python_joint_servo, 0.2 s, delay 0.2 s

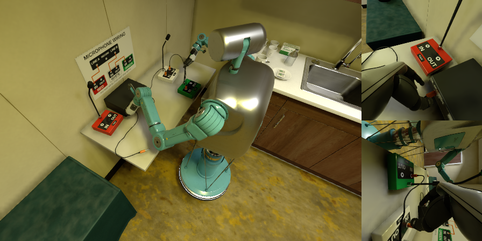R joints 29 58 -11 75 113 -87 -133, 479 -401 132, 56 32 -77, -41 91 8, 23, tips 15 20 124, 15 73 126, 6 44 74. L joints 40 11 -32 94 5 -99 135, 582 146 88, 52 -44 -73, -4 -87 50, 22, tips 15 -21 125, 16 -73 126, 6 -43 74. Torso joints 315. Base. Camera -10 675 960, 25 -55 -80, -88 -47 6
right.servo_j([0.512, 1.021, -0.198, 1.304, 1.981, -1.524, -2.320])
right.gripper.move(0.023)
right.move_thumb(0.015, 0.020, 0.124)
right.move_index(0.015, 0.073, 0.126)
right.move_middle(0.006, 0.044, 0.074)
left.servo_j([0.696, 0.194, -0.563, 1.648, 0.082, -1.732, 2.355])
left.gripper.move(0.022)
left.move_thumb(0.015, -0.021, 0.125)
left.move_index(0.016, -0.073, 0.126)
left.move_middle(0.006, -0.043, 0.074)
torso.move(0.315)
base.move(0.000, 0.000, 0.000)

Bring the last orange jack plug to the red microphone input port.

right.move_thumb(0.015, 0.019, 0.125)
right.move_index(0.015, 0.074, 0.125)
right.move_middle(0.006, 0.043, 0.074)
left.servo_j([0.597, 0.398, -0.511, 1.894, 0.258, -1.629, 2.118])
left.move_middle(0.006, -0.044, 0.074)
